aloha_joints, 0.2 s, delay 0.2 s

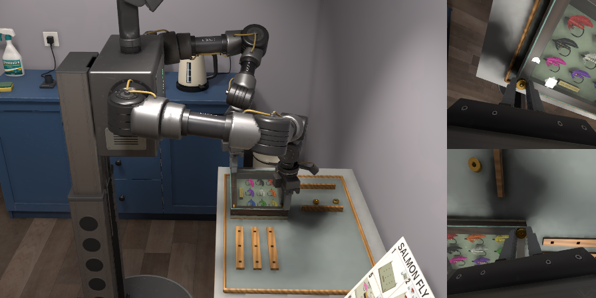R joints 86 13 -107 85 -71 -2 150, 537 -113 884, 0 0 -100, 22 -98 0, 21. L joints 96 10 -127 123 -55 -13 -154, 376 120 883, 0 0 -100, 16 -99 0, 21. Torso joints 793. Base. Camera 290 -1491 1850, 3 88 -48, 100 -2 1
[1.684, 0.171, -2.220, 2.141, -0.962, -0.222, -2.692, 0.19, 1.504, 0.223, -1.874, 1.476, -1.244, -0.036, 2.611, 0.19, 0.793, 0.000, 0.000, 0.000]

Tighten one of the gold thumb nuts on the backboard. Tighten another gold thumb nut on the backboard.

[1.685, 0.173, -2.220, 2.144, -0.963, -0.221, -2.692, 0.32, 1.505, 0.223, -1.873, 1.477, -1.246, -0.037, 2.614, 0.00, 0.794, 0.000, 0.000, 0.000]
